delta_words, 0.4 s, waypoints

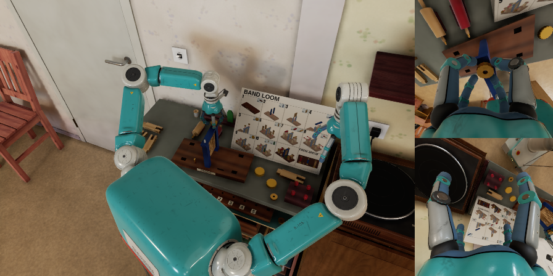R 352 766 667, 0 100 0, -69 0 73, 126, tips 0 -73 123, 72 0 123, 0 72 123, -72 0 123. L -46 917 977, -1 100 0, 100 1 5, 37, tips 0 25 123, 25 0 123, 0 -25 123, -25 0 124. Base. Camera 1125, -6 72 69, 100 8 0

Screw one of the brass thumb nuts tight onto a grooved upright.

R right 1 tipaway 0t500500500 L away 1 ccw 53 close 1t500500500i501500501m500500500r500500500 B500500500
